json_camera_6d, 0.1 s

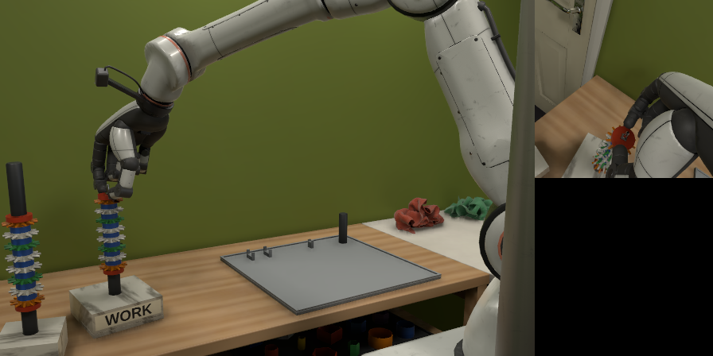R -291 38 978, -16 99 4, -62 -13 78, 17, tips 25 40 155, 24 93 157, 9 63 96, -14 59 85, -30 57 77. Base. Camera 448, -1 -98 -19
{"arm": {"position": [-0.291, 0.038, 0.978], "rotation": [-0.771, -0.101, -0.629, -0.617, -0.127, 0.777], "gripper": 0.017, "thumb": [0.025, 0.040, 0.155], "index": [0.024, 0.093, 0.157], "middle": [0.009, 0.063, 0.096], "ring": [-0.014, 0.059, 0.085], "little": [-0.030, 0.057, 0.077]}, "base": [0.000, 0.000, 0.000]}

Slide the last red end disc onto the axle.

{"arm": {"position": [-0.291, 0.038, 0.978], "rotation": [-0.771, -0.101, -0.629, -0.617, -0.127, 0.776], "gripper": 0.002, "thumb": [0.025, 0.043, 0.154], "index": [0.024, 0.091, 0.156], "middle": [0.009, 0.063, 0.096], "ring": [-0.014, 0.059, 0.085], "little": [-0.030, 0.057, 0.077]}, "base": [0.000, 0.000, 0.000]}
